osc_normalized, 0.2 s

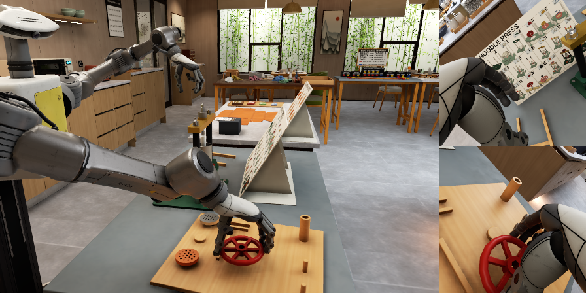R 640 -404 56, 2 2 -100, 100 6 2, 97, tips 9 -9 133, 25 103 135, 7 106 135, -11 102 131. L 553 302 333, 0 0 -100, -94 34 0, 49, tips 13 -18 134, 25 -83 136, 7 -84 135, -11 -43 71. Base. Camera 508 -1041 492, 12 95 -29, 99 -13 -1

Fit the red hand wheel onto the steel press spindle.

[0.002, 0.171, 0.210, 0.000, 0.000, 0.000, -0.58, 0.000, 0.000, 0.000, 0.000, 0.000, 0.000, 0.000, 0.000, 0.000, 0.000, 0.000, 0.000, 0.000, 0.000, 0.000, 0.000, 0.000, 0.000, 0.07, 0.000, 0.000, 0.000, 0.000, 0.000, 0.000, 0.000, 0.000, 0.000, 0.000, 0.000, 0.000, 0.000, 0.000, 0.000]
